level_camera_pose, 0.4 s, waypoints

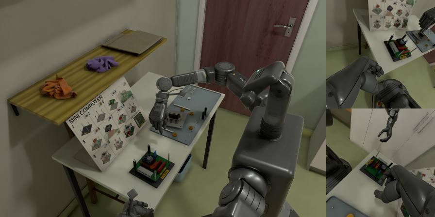R -1 862 886, 13 99 -6, -42 0 -91, 11, tips 15 28 124, 15 65 125, 6 43 74, -10 40 66, -22 39 60. L -59 895 489, 69 63 37, 68 -37 -63, 20, tips 15 -29 124, 21 -64 125, 4 -64 125, -12 -65 122, -27 -67 109. Base. Camera 990, 0 64 77, 100 0 0
R500715472513599494458500409011t500500500i500500500m500500500r500500500l500500500 L485724372569563537568463437020t500500500i500500500m500500500r500500500l500500500 B500500500

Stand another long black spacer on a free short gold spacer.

R527716497514599497479500402011 L485724372569562537568463437020i500500501r500499500
